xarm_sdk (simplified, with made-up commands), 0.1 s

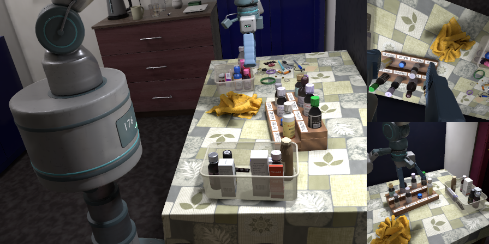R 525 270 228, 0 0 -100, 0 100 0, 90. Base. Camera 582 -922 625, -23 86 -45, 97 18 -15
arm.set_servo_cartesian([524.9, 270.3, 228.2, -179.9, 0.0, 180.0])
arm.set_gripper_position(846)
base.move(0.0, 0.0, 0.0)

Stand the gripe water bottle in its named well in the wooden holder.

finish()
